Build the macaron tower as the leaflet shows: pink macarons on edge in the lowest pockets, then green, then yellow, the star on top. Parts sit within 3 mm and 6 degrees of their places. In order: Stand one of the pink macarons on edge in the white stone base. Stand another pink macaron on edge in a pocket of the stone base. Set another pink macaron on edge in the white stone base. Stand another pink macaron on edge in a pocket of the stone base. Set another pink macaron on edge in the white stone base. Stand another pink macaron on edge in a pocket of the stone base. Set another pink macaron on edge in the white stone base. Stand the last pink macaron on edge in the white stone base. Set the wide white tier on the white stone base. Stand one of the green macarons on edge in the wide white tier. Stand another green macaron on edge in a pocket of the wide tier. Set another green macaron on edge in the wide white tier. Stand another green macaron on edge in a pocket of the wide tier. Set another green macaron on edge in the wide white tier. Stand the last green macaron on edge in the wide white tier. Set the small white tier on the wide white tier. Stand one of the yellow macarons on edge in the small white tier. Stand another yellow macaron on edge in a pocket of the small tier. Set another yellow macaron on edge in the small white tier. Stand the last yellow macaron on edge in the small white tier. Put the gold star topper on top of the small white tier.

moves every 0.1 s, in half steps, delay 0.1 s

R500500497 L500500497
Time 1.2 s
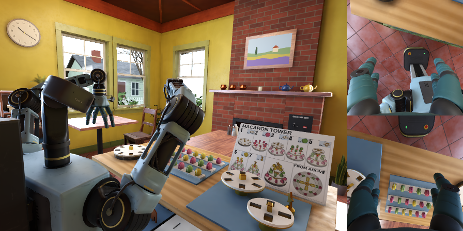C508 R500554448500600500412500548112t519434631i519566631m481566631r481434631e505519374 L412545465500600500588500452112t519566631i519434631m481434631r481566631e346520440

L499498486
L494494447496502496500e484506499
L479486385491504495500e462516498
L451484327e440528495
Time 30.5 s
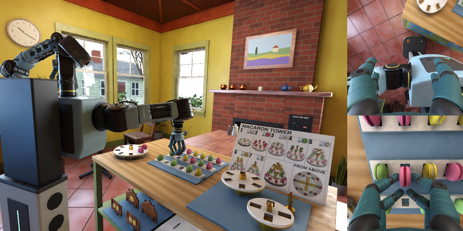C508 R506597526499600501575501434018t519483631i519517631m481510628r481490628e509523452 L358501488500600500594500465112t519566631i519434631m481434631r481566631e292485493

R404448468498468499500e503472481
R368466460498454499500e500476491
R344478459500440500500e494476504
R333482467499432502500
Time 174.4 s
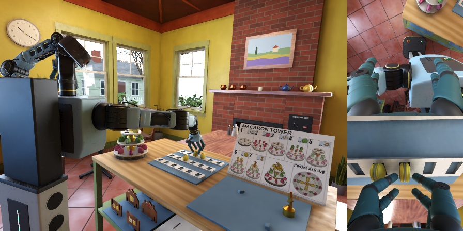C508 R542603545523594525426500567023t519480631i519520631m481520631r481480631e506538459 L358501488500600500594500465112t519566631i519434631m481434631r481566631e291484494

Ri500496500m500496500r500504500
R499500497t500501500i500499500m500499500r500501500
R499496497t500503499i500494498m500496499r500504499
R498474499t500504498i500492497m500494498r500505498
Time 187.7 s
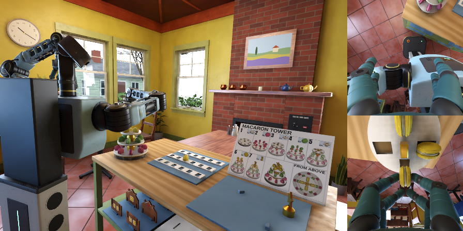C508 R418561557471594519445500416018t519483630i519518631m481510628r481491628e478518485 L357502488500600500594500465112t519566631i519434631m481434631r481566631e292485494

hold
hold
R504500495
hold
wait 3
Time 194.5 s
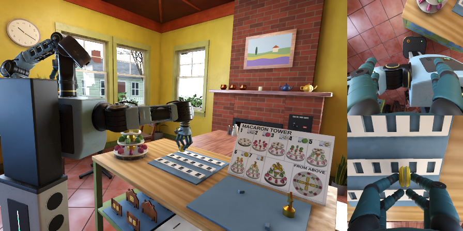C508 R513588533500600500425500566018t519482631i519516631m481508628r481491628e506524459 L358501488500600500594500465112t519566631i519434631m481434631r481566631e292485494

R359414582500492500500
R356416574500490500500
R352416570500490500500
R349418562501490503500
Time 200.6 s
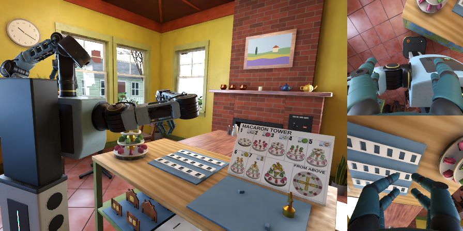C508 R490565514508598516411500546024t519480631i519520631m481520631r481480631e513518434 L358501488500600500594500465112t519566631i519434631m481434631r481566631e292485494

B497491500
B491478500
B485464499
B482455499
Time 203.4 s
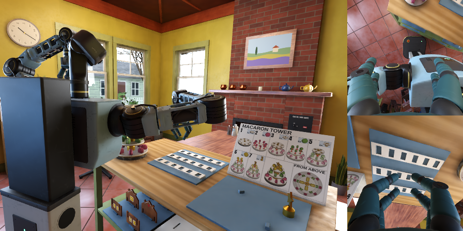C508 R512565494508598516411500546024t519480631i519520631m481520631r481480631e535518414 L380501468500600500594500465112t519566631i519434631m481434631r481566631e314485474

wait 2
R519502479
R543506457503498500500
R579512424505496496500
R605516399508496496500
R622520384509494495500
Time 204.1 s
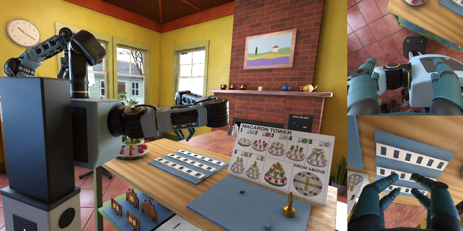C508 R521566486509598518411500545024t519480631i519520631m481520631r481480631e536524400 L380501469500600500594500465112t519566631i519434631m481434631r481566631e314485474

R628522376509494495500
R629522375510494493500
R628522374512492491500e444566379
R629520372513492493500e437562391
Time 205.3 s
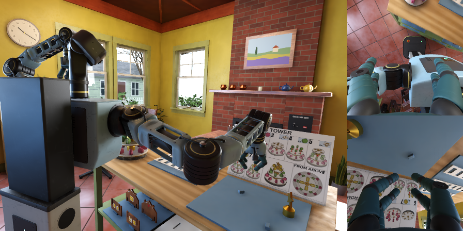C508 R587577425513589543405499532024t519480631i519520631m481520631r481480631e518546361 L380501468500600500594500465112t519566631i519434631m481434631r481566631e314485474

R614518391509496495500e536478538
R590514413e537476541
R563508438502500494500
R535502464
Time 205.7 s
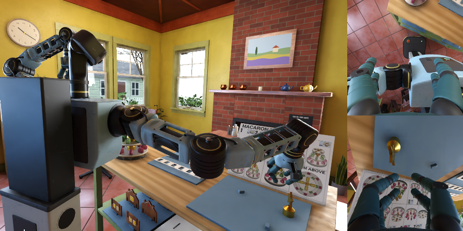C508 R605580408513587548404498529024t519480631i519520631m481520631r481480631e524543368 L380501468500600500594500465112t519566631i519434631m481434631r481566631e314485474

hold
hold
R500498500498500499500
hold
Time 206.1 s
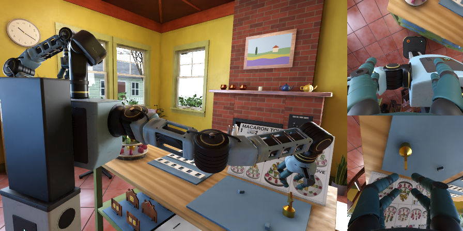C508 R608580405514587548404500529024t519480631i519520631m481520631r481480631e525542369 L380501468500600500594500465112t519566631i519434631m481434631r481566631e314485474

hold
hold
R498498499
R498502499
R497524500
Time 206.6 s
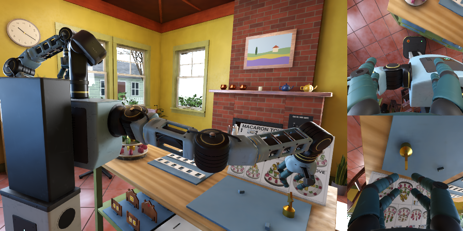C508 R608581405514587548404500529024t519480631i519520631m481520631r481480631e525542369 L380501468500600500594500465112t519566631i519434631m481434631r481566631e314485474

R495548504
R495560504
R494558501t500505500i500494500m500496500r500505500
R496546499
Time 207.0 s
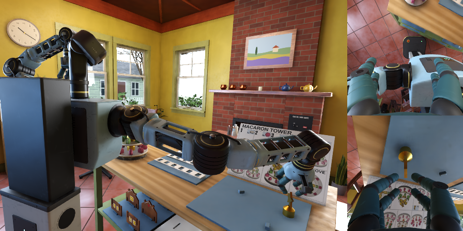C508 R608590405514587548404500529023t519481631i519520631m481520631r481481631e524543369 L380501468500600500594500465112t519566631i519434631m481434631r481566631e314485474

R497532498t500505500i500494500r500505500
R498518499t500505500i500494500m500496500r500505500
Rt500505500i500494500m500496500r500505500
Rt500505500i500494500m500496500r500505500
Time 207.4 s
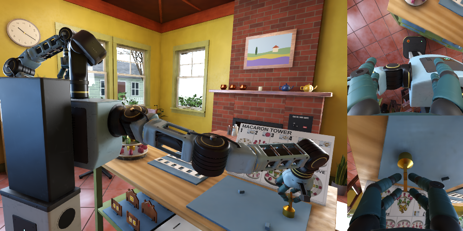C508 R608594405514587548404500529009t519487631i519512631m481515631r481487631e524544369 L380501468500600500594500465112t519566631i519434631m481434631r481566631e314485474

Rt500505500i500494500m500496501r500505500
Rt500505500i500494500m500496501r500505500
Rt500499500i500499499m500496500r500505500
Rt500499500m500494500r500505500
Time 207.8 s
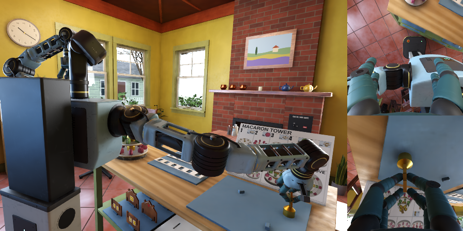C508 R608594405514587548404500529003t519490632i519509632m481511631r481492631e524544369 L380501468500600500594500465112t519566631i519434631m481434631r481566631e314485474

Rm500494500
Rm500495500
R497492500t500509496i500486494m500489494r500512494
R496466502t500517491i500475486m500477485r500524484
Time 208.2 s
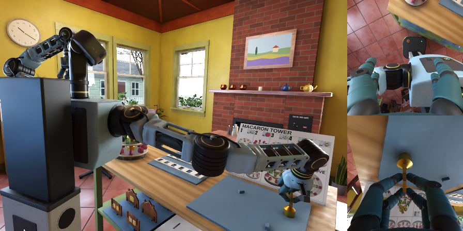C508 R608594405514587548404500529003t519490631i519509631m481507632r481494632e524544369 L380501468500600500594500465112t519566631i519434631m481434631r481566631e314485474

R490440507t500523487i500467478m500469477r500533476e495498494
R456422534500496500500r500531477
R417422565500490500500
R381432595500484500500e455524453
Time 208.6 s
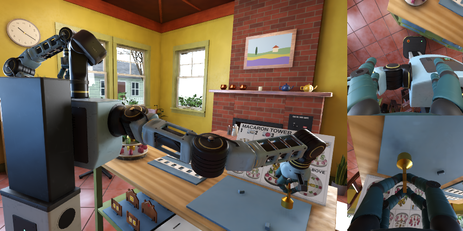C508 R602583410514587548404500527000t519491630i519507630m481506630r481496630e521545365 L380501468500600500594500465112t519566631i519434631m481434631r481566631e314485474

R359444611502478501500m500471479e458524460
R348452622502474501500e468522473
R344456624502470501500e481508483
R342458626500468503500e495504496
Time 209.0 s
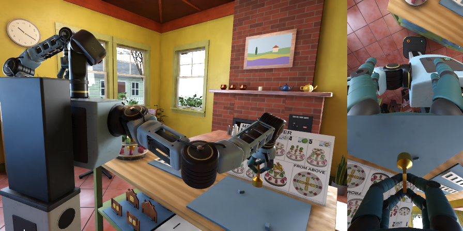C508 R579575430509587549401502515000t519491630i519507630m481506630r481496630e515548359 L380501468500600500594500465112t519566631i519434631m481434631r481566631e314485474

R342460626502466504500e510494507
R341458628502464504500e524488521
R340460626502462504500e536480532
R340458626500460503500e549470548
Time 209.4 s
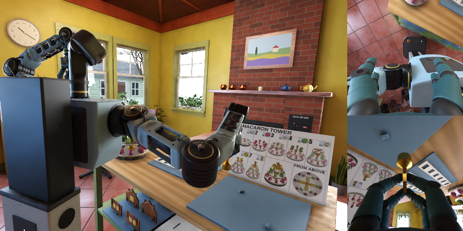C508 R553568451499587549400501496000t519491630i519507630m481506630r481496630e518546361 L380501468500600500594500465112t519566631i519434631m481434631r481566631e314485474

R340458626500460503500e558460562
R341458625500458503500e565448580
R339458624503458502500
R339458624503458502500
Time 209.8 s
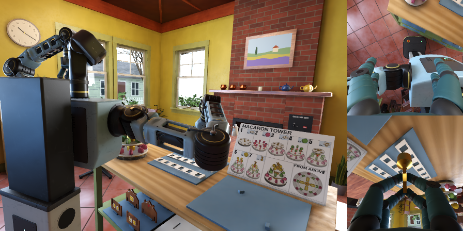C508 R527561472488587547404501473000t519491630i519507630m481506630r481496630e528538374 L380501468500600500594500465112t519566631i519434631m481434631r481566631e314485474

R339460624502458501500
R340460622500458503500
R340460622500460503500e518404660
R340458622503460502500
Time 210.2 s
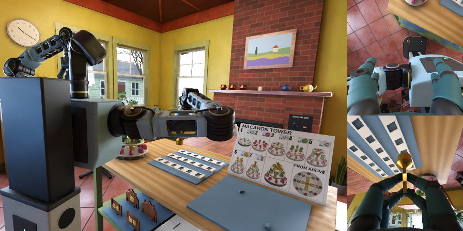C508 R500554493476587542413500451000t519492630i519507630m481506630r481496630e536523398 L380501468500600500594500465112t519566631i519434631m481434631r481566631e314485474

R340456622503462502500
R340456622503464502500
R339458624503464502500
R339458624503466502500e413448665
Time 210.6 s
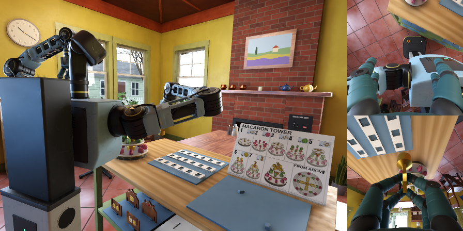C508 R474547514468587536425500434000t519492630i519507630m481506630r481496630e529510428 L380501468500600500594500465112t519566631i519434631m481434631r481566631e314485474

R340460622503468502500
R340460622503472502500
R343466622504474501500
R347476620504478501500
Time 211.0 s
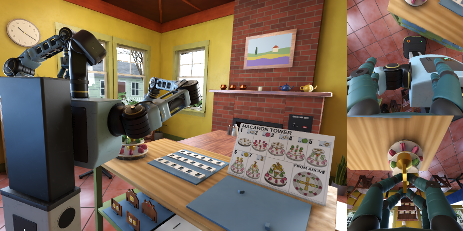C508 R448541534461587530438499422000t519492630i519507630m481506630r481496630e509504454 L380501468500600500594500465112t519566631i519434631m481434631r481566631e314484474

R359492611504482501500
R392514581503488502500
R431530547
R469528521504498501500
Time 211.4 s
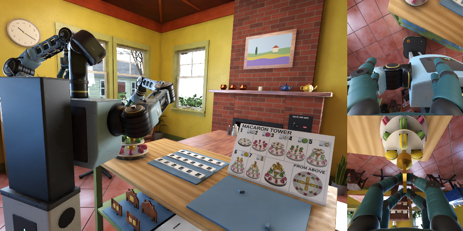C508 R428542550458587526445499416000t519492630i519507630m481506630r481496630e486508468 L379502469500600500594500465112t519566631i519434631m481434631r481566631e314484474

hold
R499504502
hold
hold
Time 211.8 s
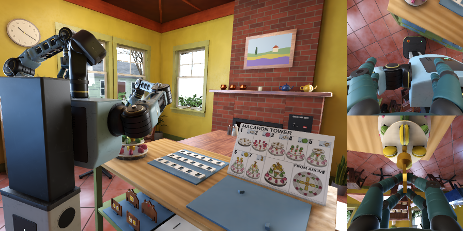C508 R427544551458587527446500416000t519492630i519507630m481506630r481496630e485509469 L380501468500600500594500465112t519566631i519434631m481434631r481566631e314484474

hold
R502500497
R502502497499498502500
R501506496498498503500
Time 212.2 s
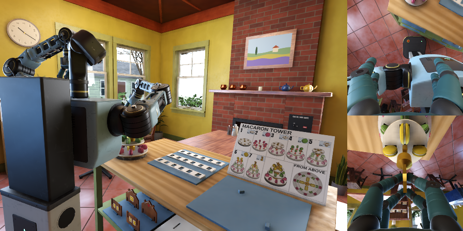C508 R427544551458587527446500416000t519492630i519507630m481506630r481496630e485509469 L379502468500600500594500465112t519566631i519434631m481434631r481566631e314484474

R500510497
R500512497
R502512497
R502512497
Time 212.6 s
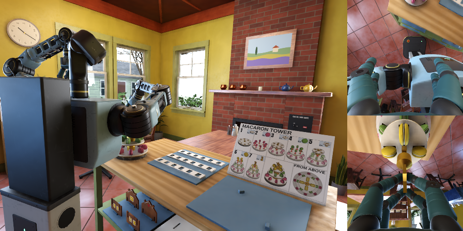C508 R427546551457586526446498416000t519492630i519507630m481506630r481496630e485510469 L379502469500600500594500465112t519566631i519434631m481434631r481566631e314485474

R502512497
R501512496
R501510496498500499500
R501510496
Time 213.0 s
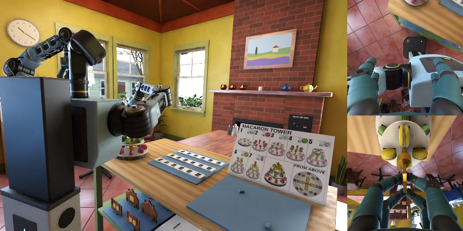C508 R427548551457587526446498416000t519492630i519507630m481506630r481496630e486511469 L379502468500600500594500465112t519566631i519434631m481434631r481566631e314485474

R500512497
R501512498
R502512497
R502512497
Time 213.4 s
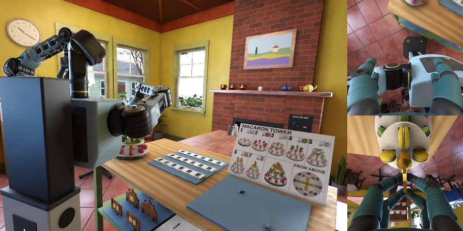C508 R427551551457587525446498416000t519492630i519507630m481506630r481496630e485512470 L379502468500600500594500465112t519566631i519434631m481434631r481566631e314485474

R502512497
R501512496
R501512496
R501512496
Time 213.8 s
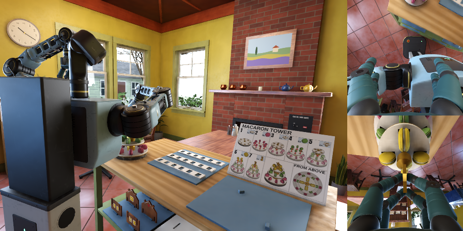C508 R427553551457587525446498416000t519492630i519507630m481506630r481496630e486513470 L379502468500600500594500465112t519566631i519434631m481434631r481566631e314485474

R501512498
R501512498
R501512498
R501508496
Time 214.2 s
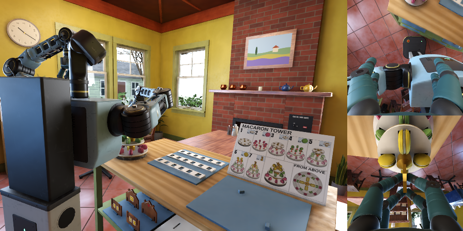C508 R427555551457587525446498416000t519492630i519507630m481506630r481496630e486514470 L379502468500600500594500465112t519566631i519434631m481434631r481566631e314485474

R501504496
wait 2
Rt500511495i500483491m500484491r500517491
R501498498t501500500i500501500m500501500r500501500
Rt500498500i500502500m500502500r500498500
Rt500496500i500504500m500504500r500496500
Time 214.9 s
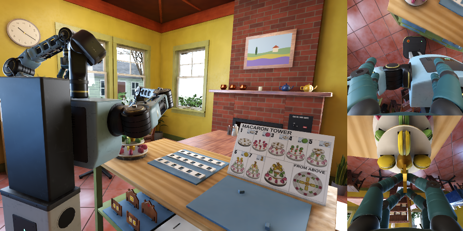C508 R427556551457587525446498416003t519490630i519509631m481508631r481495631e486514470 L379502468500600500594500465112t519566631i519434631m481434631r481566631e314485474

R500496497t500489500i500510500m500510500r500486500
R501490496t500488500i500512500m500510500
R501468496t500493500i500509500m500509500r500489500
R505448494i500504500
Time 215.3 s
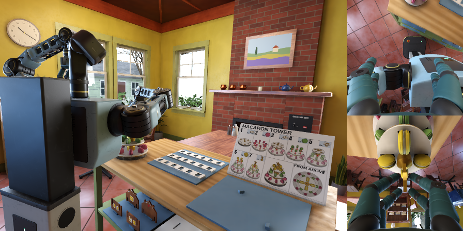C508 R427554551457587525446498416024t519479630i519519631m481517631r481483631e486513470 L379502469500600500594500465112t519566631i519434631m481434631r481566631e314485474

R523432487t500501501r500497500
R548430477
R587446459
R622470443
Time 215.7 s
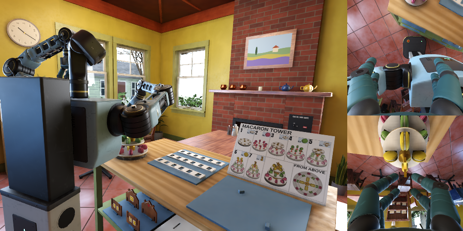C508 R433543548457587526446498416024t519480631i519520631m481520631r481480631e491508467 L379502469500600500594500465112t519566631i519434631m481434631r481566631e314484474

R647494431
R653510426e621510422
R643522429e606514418
R628526435
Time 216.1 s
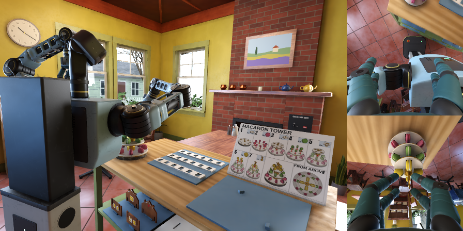C508 R458544537457586526446499416024t519480631i519520631m481520631r481480631e512509454 L380501468500600500594500465112t519566631i519434631m481434631r481566631e314485474

R600524449
R572520465
R541512479
hold
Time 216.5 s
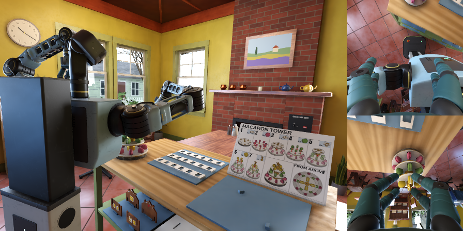C508 R472547531457587526446498416024t519480631i519520631m481520631r481480631e521512445 L380501468500600500594500465112t519566631i519434631m481434631r481566631e314485474

hold
R500500497
R500500497500500500500
hold
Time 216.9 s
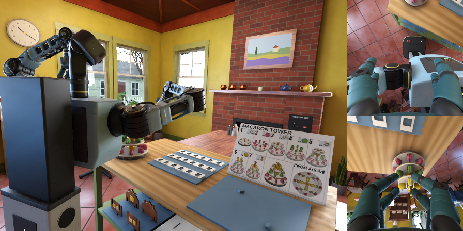C508 R472547530457587525446498416024t519480631i519520631m481520631r481480631e521512445 L380501468500600500594500465112t519566631i519434631m481434631r481566631e314485474

hold
hold
hold
hold
